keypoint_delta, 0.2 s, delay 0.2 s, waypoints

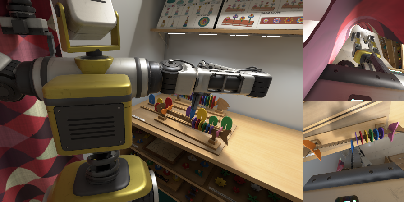R 235 344 769, -18 97 -18, 72 0 -70, 3. L -395 87 555, 0 100 0, 98 0 22, 110. Base. Camera 520, 1 38 92, 100 -3 0

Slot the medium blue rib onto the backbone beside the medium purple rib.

R500501500503499497497499503 L500500500 B499500500
